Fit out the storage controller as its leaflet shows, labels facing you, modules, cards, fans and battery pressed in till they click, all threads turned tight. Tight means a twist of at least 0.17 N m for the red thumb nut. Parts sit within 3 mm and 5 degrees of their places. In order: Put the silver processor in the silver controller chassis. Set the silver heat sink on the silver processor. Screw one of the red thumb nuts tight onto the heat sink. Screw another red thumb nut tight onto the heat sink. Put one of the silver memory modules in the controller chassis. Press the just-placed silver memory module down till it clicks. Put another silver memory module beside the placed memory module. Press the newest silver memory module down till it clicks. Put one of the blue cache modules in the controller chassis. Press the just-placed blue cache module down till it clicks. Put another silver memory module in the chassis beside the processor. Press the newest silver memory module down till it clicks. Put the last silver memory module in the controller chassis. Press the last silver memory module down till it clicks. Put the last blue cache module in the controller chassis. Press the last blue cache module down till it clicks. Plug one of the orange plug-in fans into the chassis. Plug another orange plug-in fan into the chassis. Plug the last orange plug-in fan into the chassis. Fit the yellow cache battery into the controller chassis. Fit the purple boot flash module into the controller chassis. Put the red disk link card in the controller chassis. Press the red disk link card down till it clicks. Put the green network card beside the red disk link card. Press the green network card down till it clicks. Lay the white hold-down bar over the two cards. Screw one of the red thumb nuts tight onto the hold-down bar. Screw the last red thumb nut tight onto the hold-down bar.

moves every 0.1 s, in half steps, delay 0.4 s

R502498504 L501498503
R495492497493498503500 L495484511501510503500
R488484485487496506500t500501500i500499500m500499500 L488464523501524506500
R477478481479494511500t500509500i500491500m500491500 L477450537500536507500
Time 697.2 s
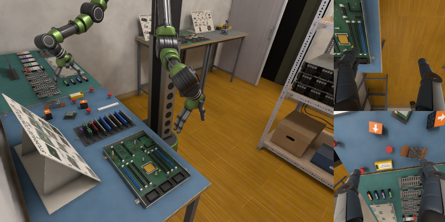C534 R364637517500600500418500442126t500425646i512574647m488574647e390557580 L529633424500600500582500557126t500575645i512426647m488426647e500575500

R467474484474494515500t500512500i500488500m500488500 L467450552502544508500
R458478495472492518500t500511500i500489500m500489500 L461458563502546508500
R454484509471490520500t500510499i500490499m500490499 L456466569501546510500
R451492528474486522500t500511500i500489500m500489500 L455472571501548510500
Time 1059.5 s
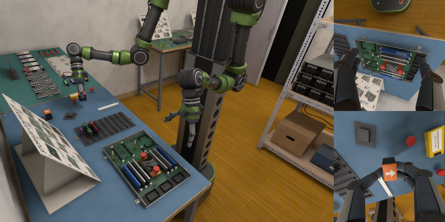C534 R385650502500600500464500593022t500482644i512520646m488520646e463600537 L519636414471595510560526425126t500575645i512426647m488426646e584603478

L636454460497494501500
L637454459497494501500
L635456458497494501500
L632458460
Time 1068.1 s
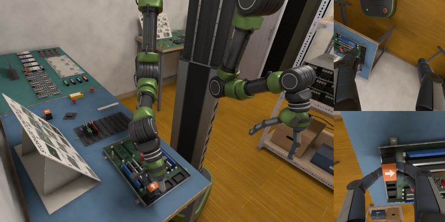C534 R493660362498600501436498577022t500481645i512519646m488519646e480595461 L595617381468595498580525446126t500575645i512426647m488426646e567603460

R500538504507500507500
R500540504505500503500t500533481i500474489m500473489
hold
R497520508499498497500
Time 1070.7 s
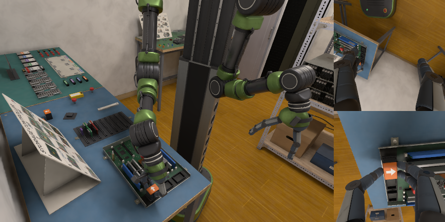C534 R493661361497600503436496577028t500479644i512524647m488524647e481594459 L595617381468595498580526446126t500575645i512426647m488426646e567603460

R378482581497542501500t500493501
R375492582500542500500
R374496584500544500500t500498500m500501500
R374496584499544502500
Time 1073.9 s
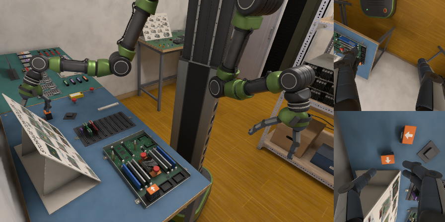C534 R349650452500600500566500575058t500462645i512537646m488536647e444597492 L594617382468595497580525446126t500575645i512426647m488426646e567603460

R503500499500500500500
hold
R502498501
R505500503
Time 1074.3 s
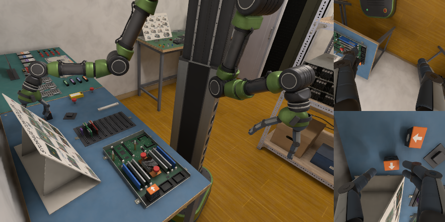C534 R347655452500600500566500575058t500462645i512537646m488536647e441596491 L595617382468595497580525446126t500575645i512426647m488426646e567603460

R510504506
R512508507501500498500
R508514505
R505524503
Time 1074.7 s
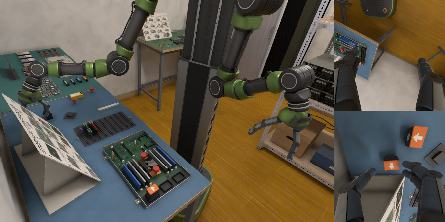C534 R347655452500600500566500575058t500462645i512537646m488536647e441596491 L595617382468595497580525446126t500575645i512426647m488426646e567603460

R502542501
R502544501t500505500i500495500m500495500
R502532501
R502516501t500505500i500495500m500495500
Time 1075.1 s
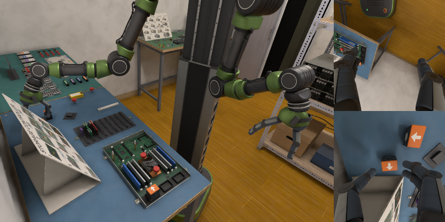C534 R348657452500600500566499575058t500462645i512537646m488536647e442596491 L595617382468595497580525446126t500575645i512426647m488426646e567603460

R502506501t500505500i500495500m500495500
R502504501t500505500i500495500m500495500
R502504501t500505500i500495500m500495500
Rt500505500i500495500m500495500
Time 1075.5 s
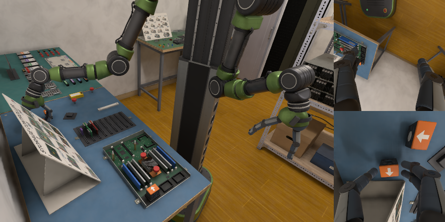C534 R348664452501600501566499575051t500466645i512533647m488533647e441596491 L595617382468595497580525446126t500575645i512426647m488426646e567603460

Rt500505500i500495500m500495500
Rt500500501i500495500m500495500
Rt500507498i500495499m500494499
Rt500521492i500485495m500484495
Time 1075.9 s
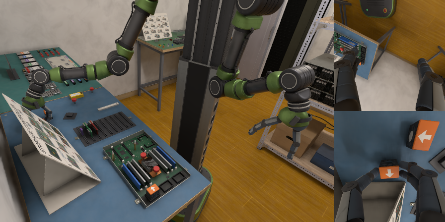C534 R348665452501600501566499575040t500471645i512528647m488528647e441596491 L595617382468595497580525446126t500575645i512426647m488426646e567603460

Rt500534484i500476491m500475491
Rt500535482i500473489m500472488
Rt500535483i500471489m500471488
R504498500t500534484m500470488
Rt500533484i500471488
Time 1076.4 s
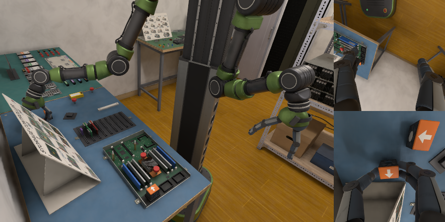C534 R348665453501600501566499575036t500473645i512525647m488525647e441596491 L595617382468595497580525446126t500575645i512426647m488426646e567603460

hold
hold
R502474504
R506448506
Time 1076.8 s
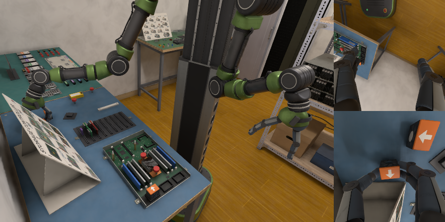C534 R348665452501600501566499575033t500475644i512526646m488525647e441596491 L595617382468595497580525446126t500575645i512426647m488426646e567603460

R515412510
R534390510
R571384504
R605392495
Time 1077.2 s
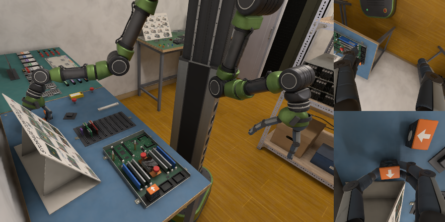C534 R349663453501600501566499575033t500475644i512526646m488525647e442596491 L595617382468595497580525446126t500575645i512426647m488426646e567603460

R631414469
R639434444500498500500
R637456418500484500500
R629472404499468497500
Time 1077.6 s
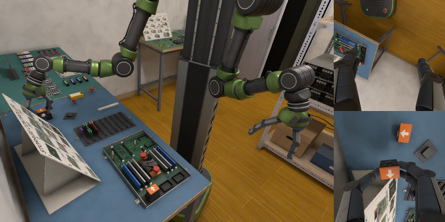C534 R355647454500600500566500575033t500475644i512526646m488525647e447599493 L594617382468595497580525446126t500575645i512426647m488426646e567603460

R620486389499452497500
R614494378499438497500
R610502371498428499500
R609508368498422499500
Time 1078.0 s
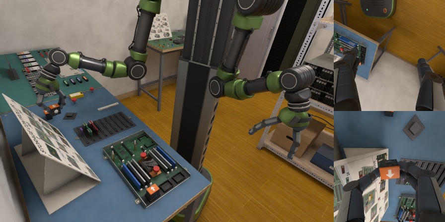C534 R376636445499600500563500578033t500475644i512526646m488525647e461603495 L595617382468595497580525446126t500575645i512426647m488426646e567603460

R608514367498416499500
R610516366498414499500
R613520370498410499500
R616522372498408499500
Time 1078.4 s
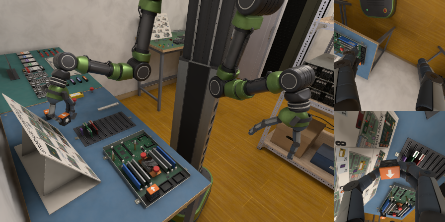C534 R395636426500600501533499594033t500475644i512526646m488525647e466603493 L595617382468595497580525446126t500575645i512426647m488426646e567603460

R620526377498406499500
R623526379498404499500
R627530384498402499500
R630530391497402498500t500532485i500470488m500470487
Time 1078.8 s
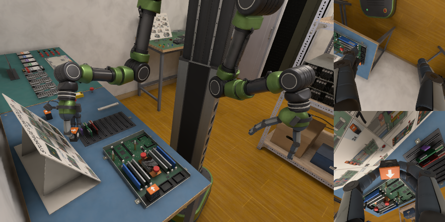C534 R412638405499600501486499599033t500475644i512526646m488525647e465602487 L595617382468595497580525446126t500575645i512426647m488426646e567603460

R640528401497400498500
R647526413498400499500
R655520430498400499500
R662514446500400500500
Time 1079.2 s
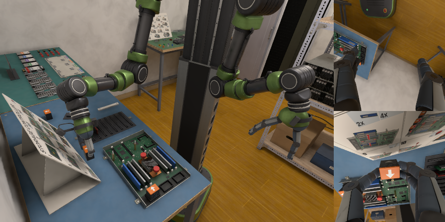C534 R432643386499600501438498578033t500475644i512526646m488525647e463599476 L595617382468595497580525446126t500575645i512426647m488426646e567603460

R668508466501402498500
R672504483501404498500
R672500497501406498500
R669500509500408500500
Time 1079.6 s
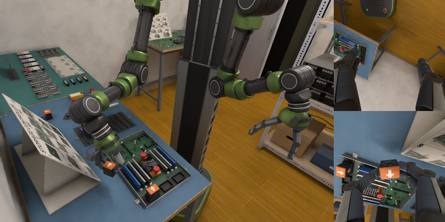C534 R456648372498600500406499534033t500475644i512525646m488525647e465594462 L595617381468595498580525446126t500575645i512426647m488426646e567603460

R657508516500412500500
R639524524501420498500
R599542520501438498500
R559554516501458498500
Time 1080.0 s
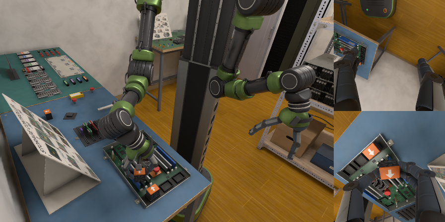C534 R483649369498600500402498480033t500475644i512525646m488525647e473590453 L595617381468595498580525446126t500575645i512426647m488426646e567603460

R525544509
R508526505
hold
hold
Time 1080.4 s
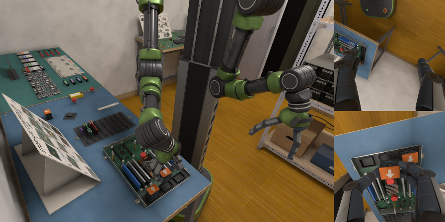C534 R504653372498600499419498442033t500475644i512525646m488525647e483587448 L595617381468595498580526446126t500575645i512426647m488426646e567603460

hold
hold
hold
hold
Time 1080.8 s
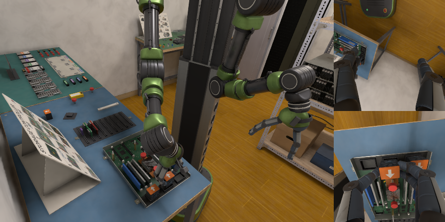C534 R506658372499600500423499437033t500475644i512525646m488525647e485586446 L595617381468595498580525446126t500575645i512426647m488426646e567603460

R496498502
hold
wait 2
R496504502496500502500
R496508502
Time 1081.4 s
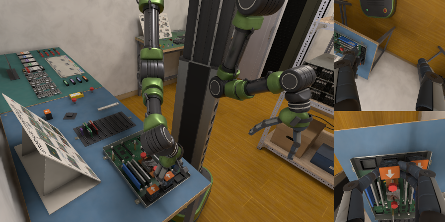C534 R506658372499600500422499437033t500475644i512525646m488525647e485586446 L595617381468595498580526446126t500575645i512426647m488426646e567603460

R496516502496500502500
R498520503
R498524503499500502500
R499524502t500532486i500470487m500469486
R501526503497500505500
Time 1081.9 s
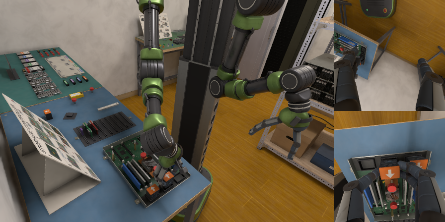C534 R506659372498600498422497437033t500475644i512525646m488525647e485586447 L595617381468595498580526446126t500575645i512426647m488426646e567603460

R501528503492500509500
R500534504
R500540504494500506500
R498540503t500534483i500472489m500471489
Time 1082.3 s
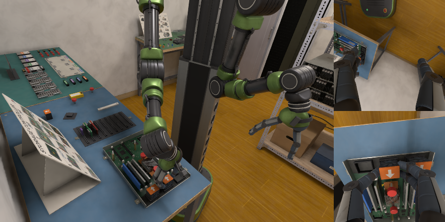C534 R505663372497600498422496437033t500475644i512525646m488525647e485586446 L595617381468595498580525446126t500575645i512426647m488426646e567603460

R498538503
R496522502505500496500
R494506501509500494500t500531486
R494502501
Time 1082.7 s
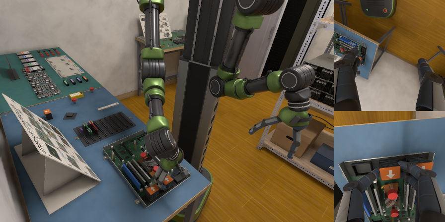C534 R506664372493600493423490437033t500476643i512526646m488526646e486586447 L595617382468595497580525446126t500575645i512426647m488426646e567603460

R494502501506500494500
hold
hold
hold
